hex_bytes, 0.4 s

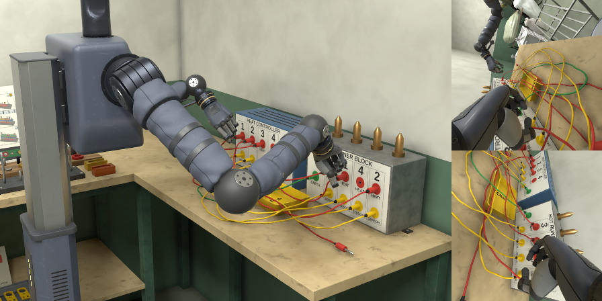R 290 553 1494, 46 89 -3, 3 1 100, 7, tips 18 31 107, 18 63 108, 7 43 74, -10 40 66, -21 39 59. L 10 548 1896, 50 86 13, -27 1 96, 8, tips 17 -31 106, 18 -63 108, 7 -44 74, -10 -40 66, -22 -39 60. Base. Camera 1542, 0 29 96, 100 0 0

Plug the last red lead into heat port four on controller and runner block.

8735B2852AE47C3D21EB6800800800800800800800800800800800800800800800B6DACC6EB9A86DDA41EB2800800800800800800800800800800800800800800800800800800
